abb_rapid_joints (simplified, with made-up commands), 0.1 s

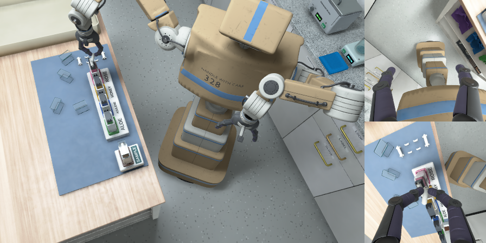R joints 32 139 -57 116 -59 29 -19, 98 -608 224, 0 -1 -100, -31 95 -1, 6, tips 0 -10 146, 0 13 146. L joints 138 9 -97 114 -70 43 -70, 270 84 310, 0 0 -100, 0 -100 0, 126, tips 0 75 146, 0 -74 147. Torso joints 542. Base. Camera 725 -77 1269, -40 -4 -91, -32 94 10
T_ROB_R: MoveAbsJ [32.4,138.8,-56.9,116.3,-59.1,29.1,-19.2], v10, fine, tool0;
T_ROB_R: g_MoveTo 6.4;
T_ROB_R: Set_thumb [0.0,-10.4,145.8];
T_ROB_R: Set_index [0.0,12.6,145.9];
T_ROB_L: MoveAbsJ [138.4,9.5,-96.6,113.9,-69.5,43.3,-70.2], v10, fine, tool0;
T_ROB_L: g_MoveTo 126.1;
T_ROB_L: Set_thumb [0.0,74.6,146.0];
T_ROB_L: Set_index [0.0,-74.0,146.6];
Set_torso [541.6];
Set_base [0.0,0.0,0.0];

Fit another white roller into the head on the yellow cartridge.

T_ROB_R: MoveAbsJ [27.4,136.3,-47.2,118.5,-59.5,29.8,-22.8], v400, fine, tool0;
T_ROB_R: g_MoveTo 0.0;
T_ROB_R: Set_thumb [0.0,3.2,139.9];
T_ROB_R: Set_index [0.0,-5.2,138.1];
Set_base [-0.2,-0.1,0.0];
